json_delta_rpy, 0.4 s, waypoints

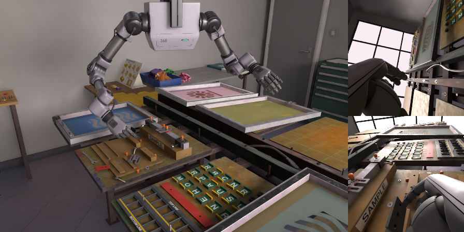R 309 -291 71, -26 59 -76, 95 28 -10, 32, tips 14 13 124, 23 75 126, 5 44 63, -12 42 56, -28 40 52. L 427 413 282, 42 53 -74, -90 36 -26, 96, tips 15 12 123, 26 -105 124, 5 -106 125, -16 -106 122, -40 -102 103. Base. Camera 1589 -396 668, -90 23 -36, 25 97 0

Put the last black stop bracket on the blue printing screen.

{"right": {"position": {"x": -29.4, "y": -11.5, "z": 3.9}, "rotation": {"roll": -27.2, "pitch": -10.8, "yaw": 1.2}, "grip": 0.17, "thumb": {"thumb_x": 0.8, "thumb_y": 9.2, "thumb_z": -0.6}, "index": {"index_x": -1.0, "index_y": -8.9, "index_z": -1.0}, "middle": {"middle_x": 0.0, "middle_y": 0.0, "middle_z": -0.1}, "ring": {"ring_x": 0.1, "ring_y": 0.0, "ring_z": -0.1}, "little": {"little_x": 0.2, "little_y": 0.1, "little_z": -0.1}}, "left": {"position": {"x": -0.3, "y": 0.1, "z": 0.0}, "rotation": {"roll": 0.1, "pitch": 0.0, "yaw": 0.0}}}
